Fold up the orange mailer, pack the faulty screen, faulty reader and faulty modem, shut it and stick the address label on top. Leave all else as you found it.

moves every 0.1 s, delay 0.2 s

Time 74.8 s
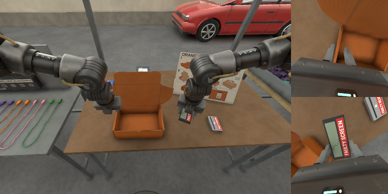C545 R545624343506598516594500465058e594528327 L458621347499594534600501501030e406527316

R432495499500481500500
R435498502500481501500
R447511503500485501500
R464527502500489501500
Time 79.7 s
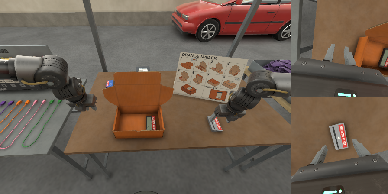C545 R602639345501599517600500492082e640546295 L428621351499594534600500501030e379530303

R501522500
R500518500
R499516499
R500510499
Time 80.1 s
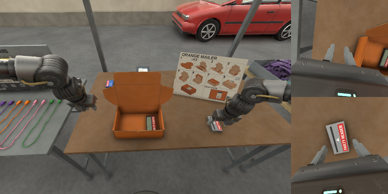C545 R602649345501599517600500492082e639551297 L428621351499594534600501501030e379530303

hold
hold
R499499500500500500471
hold
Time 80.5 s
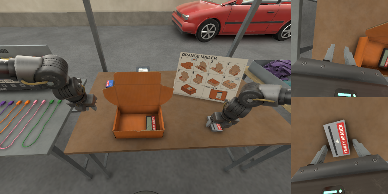C545 R602653344501599517600500492082e639552297 L428621351499594534600500501030e379530303

hold
hold
hold
R500500500500500500495
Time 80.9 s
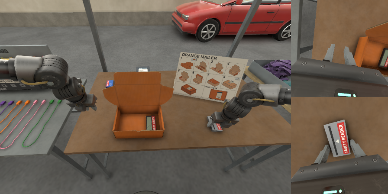C545 R602653345501599517600500492056e639552298 L428621351499594534600500501030e379530303

R500499500
R500496500
R500489500
R500473500
R500461500
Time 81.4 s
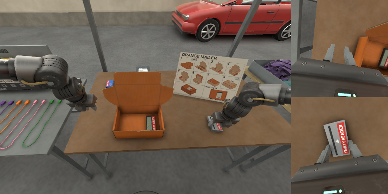C545 R602652345501599517600500492056e639552298 L428621351499594534600500501030e379530303

R500470499
hold
R500499500
hold
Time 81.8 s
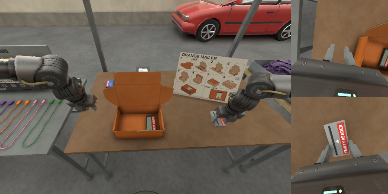C544 R602640345501599517600500492056e641547295 L428621351499594534600500501030e379530304

R499496500
R496474500
R489454500
R469456500500499500500
